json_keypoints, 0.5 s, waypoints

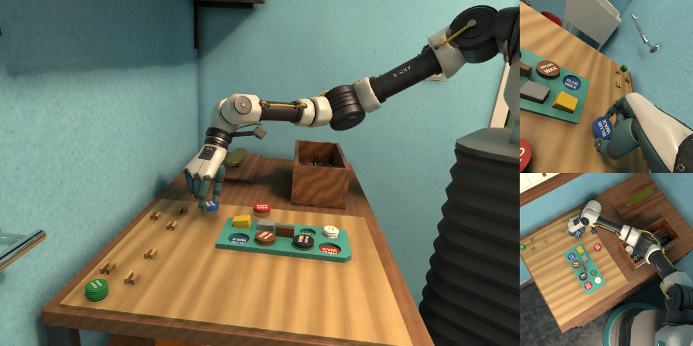R 474 -556 50, 0 0 -100, 93 36 0, 24, tips 15 19 124, 15 72 125, 6 43 69, -10 40 61, -21 39 55. Base. Camera 952 58 395, -69 -65 -32, -70 71 5
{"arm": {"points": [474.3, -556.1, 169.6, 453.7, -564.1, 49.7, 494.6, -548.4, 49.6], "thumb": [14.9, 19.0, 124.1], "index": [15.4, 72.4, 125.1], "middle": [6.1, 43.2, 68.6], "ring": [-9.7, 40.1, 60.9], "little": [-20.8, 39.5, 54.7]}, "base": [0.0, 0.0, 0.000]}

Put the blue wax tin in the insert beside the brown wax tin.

{"arm": {"points": [491.2, -458.6, 199.1, 477.3, -463.9, 79.2, 504.6, -453.4, 79.1], "thumb": [15.4, 30.5, 122.2], "index": [16.5, 61.3, 123.1], "middle": [6.1, 43.2, 64.7], "ring": [-9.7, 41.1, 57.2], "little": [-21.1, 40.6, 52.0]}, "base": [0.0, 0.2, 0.001]}
